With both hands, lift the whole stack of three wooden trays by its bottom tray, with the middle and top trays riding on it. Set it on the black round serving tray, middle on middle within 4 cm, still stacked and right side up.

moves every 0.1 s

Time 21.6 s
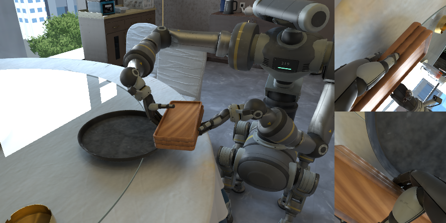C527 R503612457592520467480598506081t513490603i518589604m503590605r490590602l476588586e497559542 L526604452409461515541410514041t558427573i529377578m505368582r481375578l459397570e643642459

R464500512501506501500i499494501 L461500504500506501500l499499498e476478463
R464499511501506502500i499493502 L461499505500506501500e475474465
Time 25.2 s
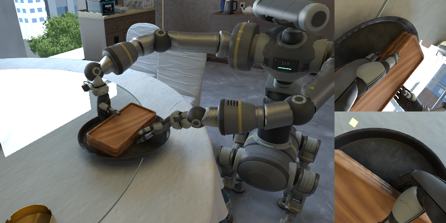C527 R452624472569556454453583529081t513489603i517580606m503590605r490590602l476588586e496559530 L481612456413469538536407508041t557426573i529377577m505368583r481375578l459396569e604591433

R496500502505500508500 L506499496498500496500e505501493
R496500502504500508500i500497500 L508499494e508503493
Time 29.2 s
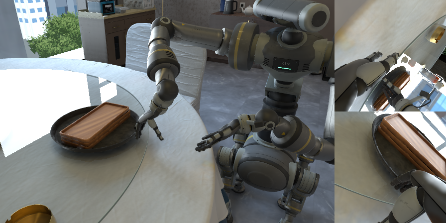C527 R486631455515598489409518538081t513489603i517588604m503589606r490590602l476588586e498546521 L534606437409461513541410515041t557426573i529377578m505368582r481375578l459396569e652637444

R469500513
R469500513
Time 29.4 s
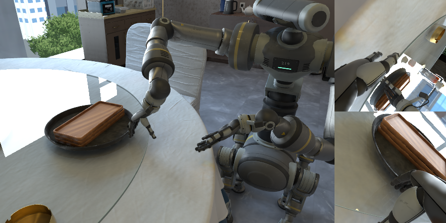C527 R478631459514598489409518538081t513489603i517588604m503590606r490590602l476588586e498547525 L534606437409461513541410515041t557426573i529377578m505368582r481375578l459396569e652637444

R469500513
R470500512
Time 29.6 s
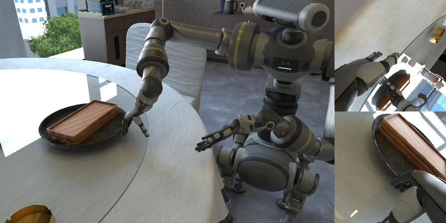C527 R471631462515598489409518538081t513489603i517588604m503590605r490590602l476588586e497548527 L534606437409461513541410515041t557426573i529377578m505368582r481375578l459396569e652637444

R470500512
R475499510
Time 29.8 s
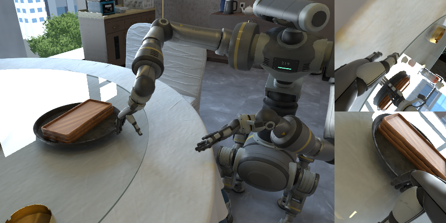C527 R467631464515598489409518538081t513489603i517588604m503590605r490590602l476588586e497549529 L534606437409461513541410515041t557426573i529377578m505368582r481375578l459396569e652637444

R483499507e499505507
R492500504
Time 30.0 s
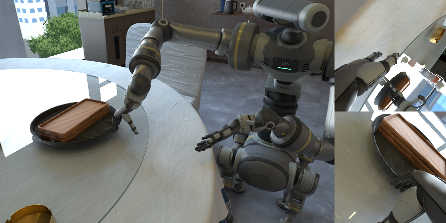C527 R463631465515598489409518538081t513489603i517588604m503591605r490590602l476588586e497550531 L534606437409461513540410515041t557426573i529377578m505368582r481375578l459396569e652637444

Rm500502499
R499500500
hold
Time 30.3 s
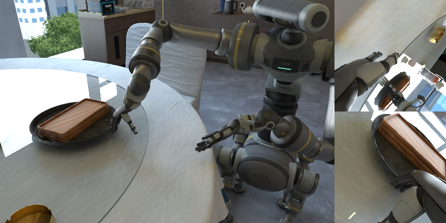C527 R462631466514598489409517538081t513489603i517588604m503590605r490590602l476588586e497550531 L534606437409461513541410515041t557426573i529377578m505368582r481375578l459396569e652637444

R500500500
R508494496
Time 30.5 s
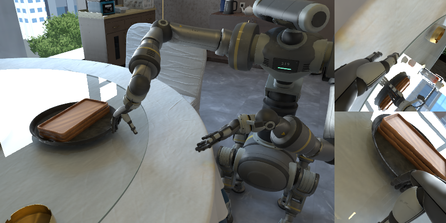C527 R462631466514598489409517538081t513489603i517588604m503590605r490590602l476588586e497550531 L534606437409461513541410515041t557426573i529377578m505368582r481375578l459396569e652637444

R517487492
R523477490m500499500
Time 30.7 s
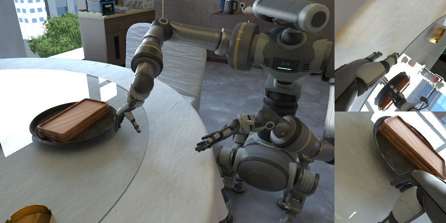C527 R465628464514598489409517538081t513489603i517588604m503592604r490590602l476588586e497549531 L534606437409461513540410515041t557426573i529377578m505368582r481375578l459396569e652637444

R523469491m500498501
R521463492
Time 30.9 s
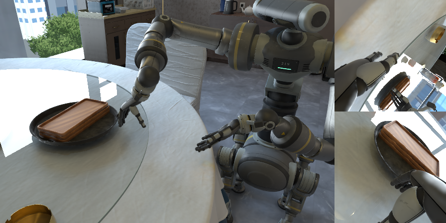C527 R472620462514598489409517538081t513489603i517588604m503591605r490590602l476588586e498546532 L534606437409461513541410515041t557426573i529377578m505368582r481375578l459396569e652637444

R518461492
R516460493m500499500e503489503
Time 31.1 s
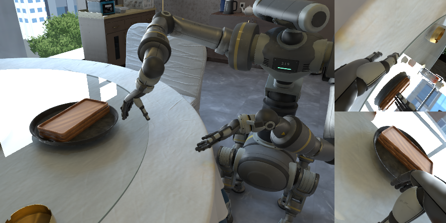C527 R475611460514598489409517538081t513490603i517588604m503590605r490590602l476588586e499542532 L534606437409461513541410515041t557426573i529377578m505368582r481375578l459396569e652637444

R516461493
R513469495
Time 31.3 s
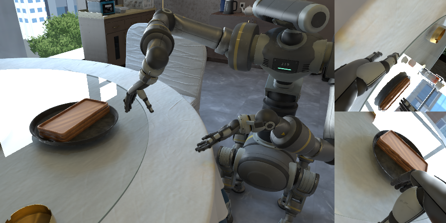C527 R479603459514598488409517538081t513490603i517588604m503590605r490590602l476588586e499540533 L534606437409461513540410515041t557426573i529377578m505368582r481375578l459396569e652638444

R509478496
R504489498
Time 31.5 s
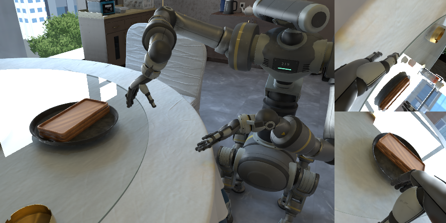C527 R480599458514598489409517538081t513490603i517588604m503590605r490590602l476588586e500538533 L534606437409461513541410515041t557426573i529377578m505368582r481375578l459396569e652637444

R501497499
R500500500
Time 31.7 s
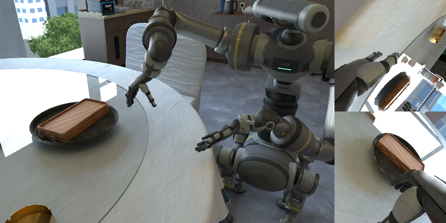C527 R480598458514598489409517538081t513490603i517588604m503590605r490590602l476588586e500537532 L534606437409461513541410515041t557426573i529377578m505368582r481375578l459396569e652637444

hold
hold
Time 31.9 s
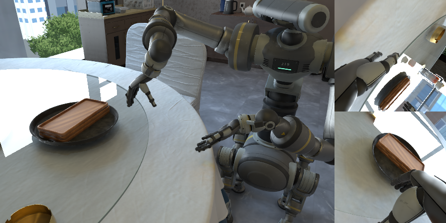C527 R480598458514598489409517538081t513490603i517588604m503590605r490590602l476588586e500537532 L534606437409461513540410515041t557426573i529377578m505368582r481375578l459396569e652637444

hold
hold
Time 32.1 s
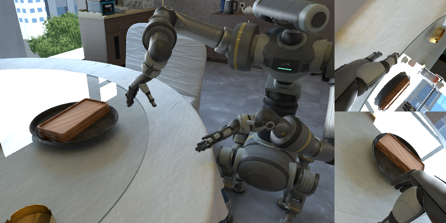C527 R480598458514598489409517538081t513490603i517588604m503590605r490590602l476588586e500537532 L534606437409461513540410515041t557426573i529377578m505368582r481375578l459396569e652637444

hold
hold
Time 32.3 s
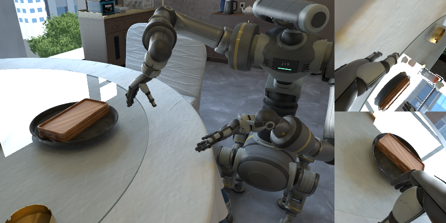C527 R480598458514598489409518538081t513490603i517588604m503590605r490590602l476588586e500537532 L534606437409461513541410515041t557426573i529377578m505368582r481375578l459396569e652637444

done
